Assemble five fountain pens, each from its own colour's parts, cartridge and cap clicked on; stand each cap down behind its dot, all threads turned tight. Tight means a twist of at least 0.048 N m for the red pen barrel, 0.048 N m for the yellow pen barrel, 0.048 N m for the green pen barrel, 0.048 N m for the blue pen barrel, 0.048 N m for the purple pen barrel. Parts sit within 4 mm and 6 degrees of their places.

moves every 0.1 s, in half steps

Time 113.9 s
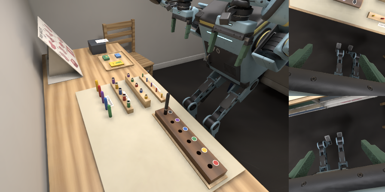C539 R552574483501600500452501588110e520532552 L572561384500600500451500587110e639531357

hold
B502498500
B509493499
B517487499
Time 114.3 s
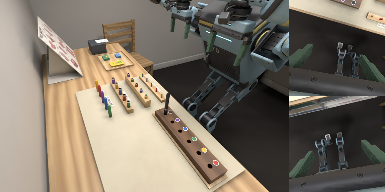C539 R550574483500600500452500588110e519532552 L570561385500600500451500587110e637531357

B526480498
B533475498
B539470498
B543467498
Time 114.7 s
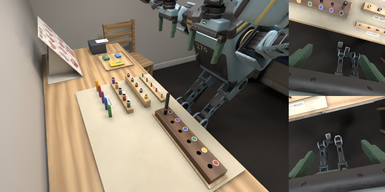C539 R530574486500600500452500588110e502532556 L551561388500600500452500588110e620531360

B544466497
B544466497
B543467497
B540469497
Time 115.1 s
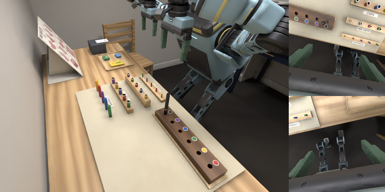C539 R506574491501600500453501588110e479532561 L525561393501600500453500588110e595531364

B535473497
B529478498
B522483499
B513490500
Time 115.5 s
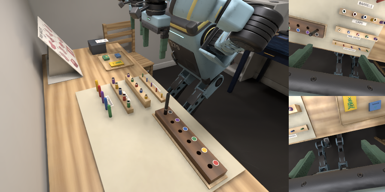C539 R491575494501600500454501589110e463532564 L510562396501600500453501588110e578531366

hold
hold
hold
hold
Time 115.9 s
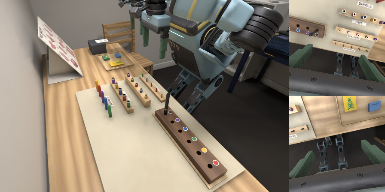C539 R492574494501600500453501589110e462532564 L511561395500600500453500588110e577531367

hold
hold
hold
R500500503 L501502502500500500494
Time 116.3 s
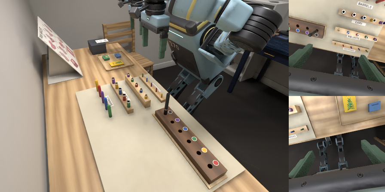C539 R491574494501600500454501589110e462532564 L510561396500600500453500588108e576531367

R492500516 L502514506
R483500533 L505528514500500500482
R472500552 L509552525
R466500564 L515572536500500500478
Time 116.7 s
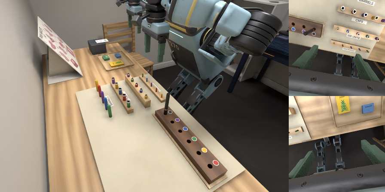C539 R487574503501600500454501589110e462535572 L512570400500600500453500588079e577534365

R469500559e514522567 L517586542e501524489
R478500544e513514550 L518588544501502502477e503522490
R490500523 L520588543e497524492
L520590543502500499477e490526493
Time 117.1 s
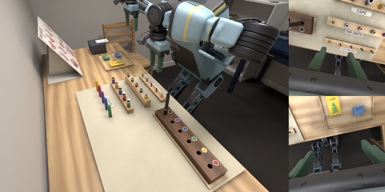C539 R483574511501600499454501589110e464539583 L516589409500600500454500589042e577539363

L518590544502500499500e482530493
L516586541500502500487e479528496
L513572533e480522497
L510560523e485522497
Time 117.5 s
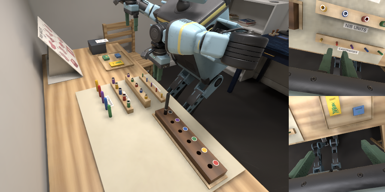C539 R483574510501600500454501589110e464539583 L519606417500600499454501589022e572545362

R500500500 L504546512e489516499
L502536506
L501518502
hold
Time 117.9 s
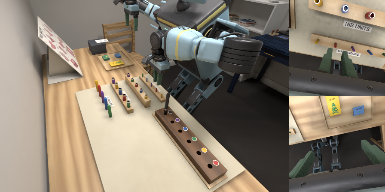C539 R483574510501600500454501589110e464539583 L519613418500600499454501589022e570548362

hold
hold
L498512497
L498526494
L500536493
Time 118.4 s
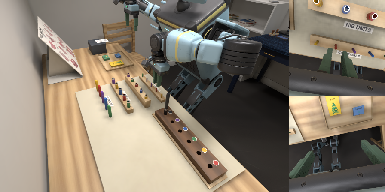C539 R483574510501600500454501589110e464539583 L519615417500600499454501589022e570549362

L499538496501500502497
L499536498
L500528500500500500500
L500514500
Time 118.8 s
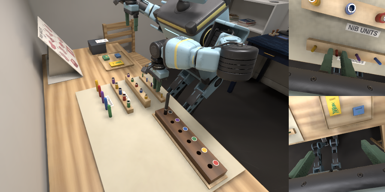C539 R483574510501600500454501589110e464539583 L519622417500600500454500589019e570553361

L500506500
hold
L500500500500500500481
hold
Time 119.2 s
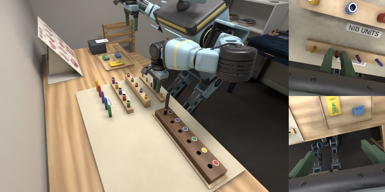C539 R483574510501600500454501589110e464539583 L519623417500600500454500589017e570554361

hold
hold
hold
hold
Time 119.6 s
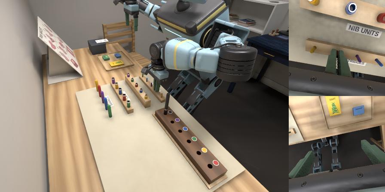C539 R483574510501600500454501589110e464539583 L519623417500600500454500589005e570554361

L500486500
L500470500
L500450500e510470503
L496434498e509462505
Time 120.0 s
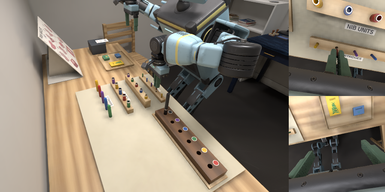C539 R483574510501600500454501589110e464539583 L519615417500600500454500589005e571550361

L477432500
L454440503
L429456506
L416470506
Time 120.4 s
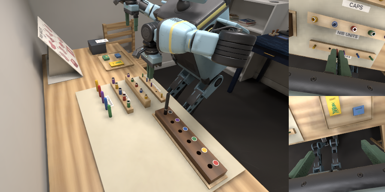C539 R483574510501600500454500589110e464539583 L508604417500600500454500589005e566544365

L415478505e442484532
L425484504501500502500
L450500503
L474512502
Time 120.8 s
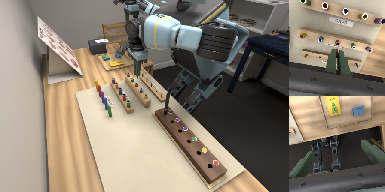C539 R483574511501600500454501589110e464539583 L494602418500600501454500589005e555543371

L493512500
R500500500 L499506498
L500502500
L500500500
L500502500
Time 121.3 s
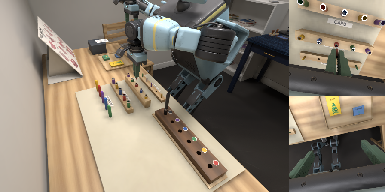C539 R483574510501600500454501589110e464539583 L493603418500600500454499589005e554543371

L502514499
L502526499
L500532500
L500534500
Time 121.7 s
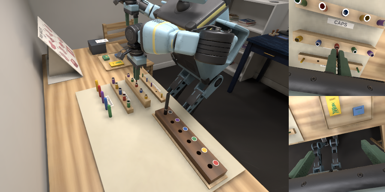C539 R483574510501600500454501589110e464539583 L494607418500600500454500589005e554546370

L500532500
L500528500
L500532500
L500536500
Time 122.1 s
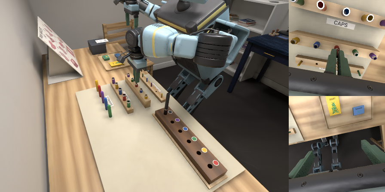C539 R483574511500600500454501589110e464539583 L494611418499600500454499589005e553548370

L500536500
hold
hold
hold
L503512500e498500501
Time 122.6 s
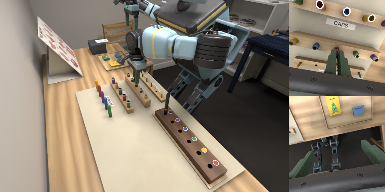C539 R483574511500600500454501589110e464539583 L493612418499600500454500589005e553548370

L503504500502500499517e501492502
L503502500e501494502
Le498500501
L500498500
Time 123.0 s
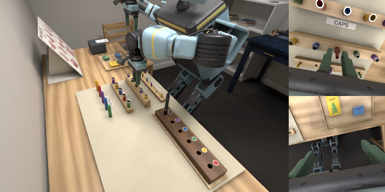C539 R483574510501600500454501589110e464539583 L494613418500600500454499589022e553548370

L499496498
L500486500
L497468500500498500504
L489456499499488498500
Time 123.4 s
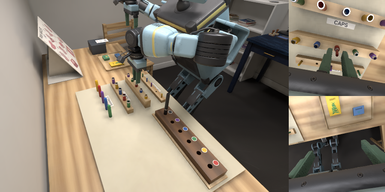C539 R483574510501600500454500589110e464539583 L493609418500600501454499589022e553546370

L478452497500472500500
L458470492500440500500
L441492489502410499500e466484528
L433502488502396499500
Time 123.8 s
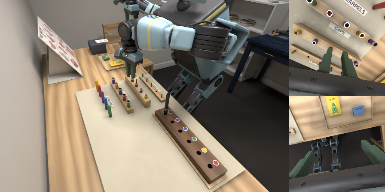C539 R483574510501600500454500589110e464539583 L485603416500600501421500562026e549542374

L430502488500394500500
L432504487500392500500
L432502487500392500500e456494541
L429502486500392500500
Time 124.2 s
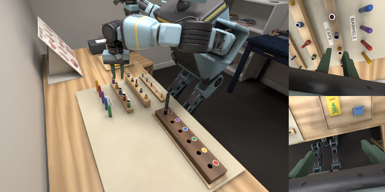C539 R483574510501600500454500589110e464539583 L470603413500600500401500486026e540541382

L429502486500394500500
L429504486500394500500
L433504488500396500500
L444506490500406500500
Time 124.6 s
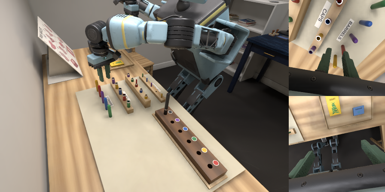C539 R483574510501600500454500589110e464539583 L455604411500600500440501420026e530544393

L458508492500424500500
L474516495498456501500
L486524498
L493518498
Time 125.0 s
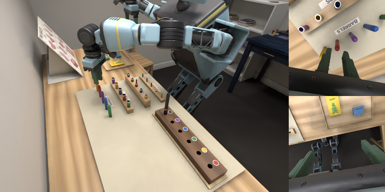C539 R483574510501600500454500589110e464539583 L449607409500600500473500404026e525547399

hold
hold
hold
L500516500
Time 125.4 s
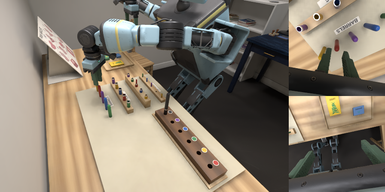C539 R483574510501600500454501589110e464539583 L449608409500600500472500404026e525548399

L501534502e499508498
L501550502
L500554500
L500552500
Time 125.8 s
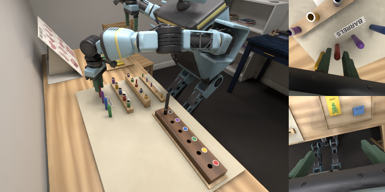C539 R483574510501600500454501589110e464539583 L449619409500600500472500404026e524551398

L500540500
L500522500
L500508500
L500500500
L500500500500500500474
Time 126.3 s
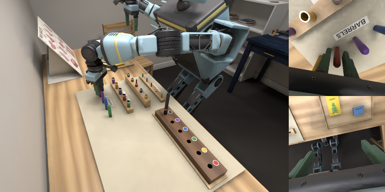C539 R483574510501600500454501589110e464539583 L449623409500600500472500404026e524554398

L500500500
hold
hold
hold
hold
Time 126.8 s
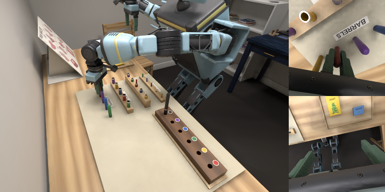C539 R483574510501600500454501589110e464539583 L449623409500600500472500404013e524554398

L500484500
L500466500
L500440500
L503422500500498500500
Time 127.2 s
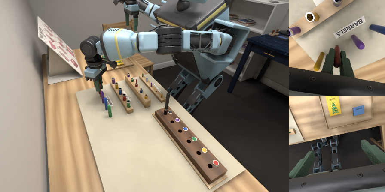C539 R483574510501600500454501589110e464539583 L449616409500600500472500404013e524551398

L517420502502486499500
L532436506502468499500
L542458506500440500500e535448476
L549478508502414499500
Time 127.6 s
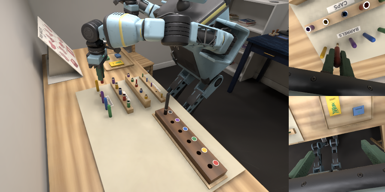C539 R483574510501600500454501589110e464539583 L454602410499600500496500400013e530540395

L557488512502400499500
L564490511502398499500
L567490512500398497500
L567490512500398497500e546450487
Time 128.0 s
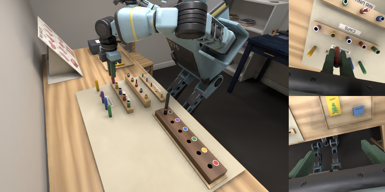C539 R483574510501600500454501589110e464539583 L468600413500600500565500424013e539531389

L567490512502396499500e548444493
L567490512502396499500
L570490512502392499500
L570490512500392497500
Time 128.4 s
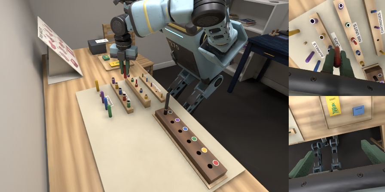C539 R483574510501600500454501589110e464539583 L482598416499600500600501492013e550519388

L559492511500402497500e543464500
L544498509502418499500e531492484
L529510505500446500500e518518471
L520520503e505530471
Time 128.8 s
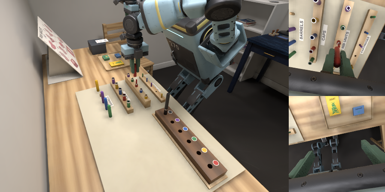C539 R483574511501600500454501589110e464539583 L492597418499600500587500549013e557516385

L510518503e498524481
L503508500
hold
hold
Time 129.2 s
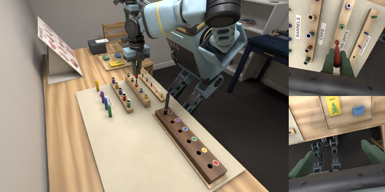C539 R483574510501600500454501589110e464539583 L494600418500600500586500550013e557519383

L498506501500478500500e495512494
L497514502500458500500e491526485
L498524501502468499500e490534480
L500530500e490536480
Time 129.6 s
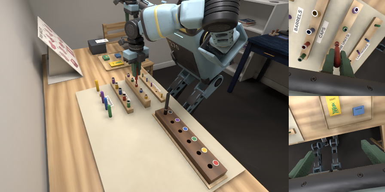C539 R483574510501600500454501589110e464539583 L493603418500600500575500566013e556524380

L501526502e492532483
L500516500e494522489
L500508500e498512494
hold
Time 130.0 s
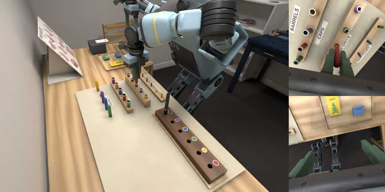C539 R483574510501600500454501589110e464539583 L493607418500600500574500567013e554529377

hold
hold
L499500498
L499502498
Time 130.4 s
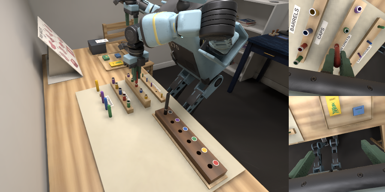C539 R483574510501600500454501589110e464539583 L493607418500600500575500567013e554529377

L499506498
L500508500
L500508500
L500510500
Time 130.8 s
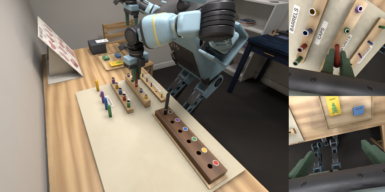C539 R483574511501600500454501589110e464539583 L493608418500600500575500567013e554530377

hold
hold
hold
L500506500
L500500500
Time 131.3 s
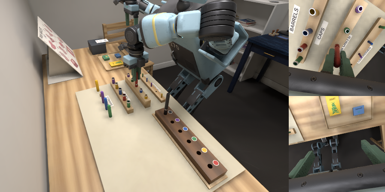C539 R483574511501600500454501589110e464539583 L493608418500600500575500567013e554530377

L500496500
L500492500
hold
hold
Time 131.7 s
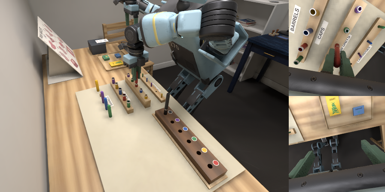C539 R483574510501600500454501589110e464539583 L493607418500600500575500567013e554529377

hold
L500502500
L501504502
L503506500
L500508500
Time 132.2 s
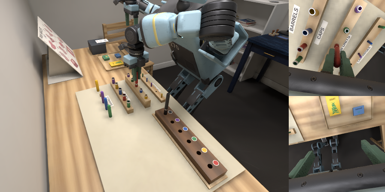C539 R483574510501600500454501589110e464539583 L494608418500600500575500567013e554529377

L500508500
L500508500
L500506500
hold
hold
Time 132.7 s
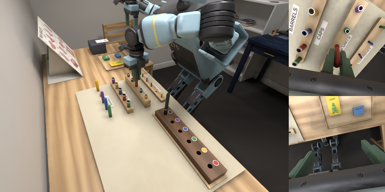C539 R483574511501600500454501589110e464539583 L494609418500600500574500567013e554530377

L500506500500550500500
L500506500498600501500
L500508500501618502500e499528486
L500508500500620500500e499524488
